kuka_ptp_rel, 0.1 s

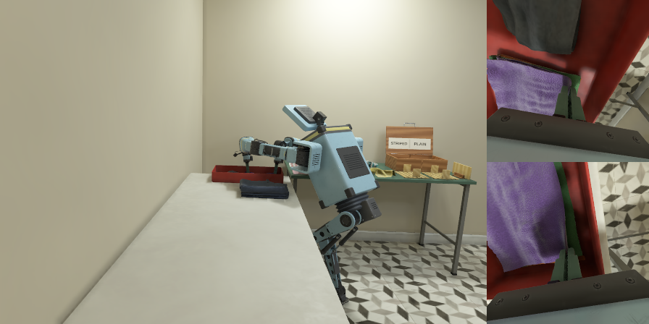R joints 122 15 -88 94 -90 81 35, 497 24 42, 1 18 -98, 70 -71 -12, 3. L joints 126 15 -98 49 -77 96 -101, 642 168 43, -19 0 -98, 70 -70 -13, 3. Torso joints 314. Base. Camera -1203 1934 597, 72 -67 -19, -68 -74 3

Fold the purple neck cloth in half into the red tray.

R: PTP_REL {A1 0.19, A2 -0.02, A3 -0.06, A4 0.21, A5 -0.20, A6 0.07, A7 0.21}
R: GRIP(0.0)
L: PTP_REL {A1 0.04, A2 0.00, A3 0.13, A4 -0.13, A5 0.07, A6 -0.06, A7 -0.10}
L: GRIP(0.0)
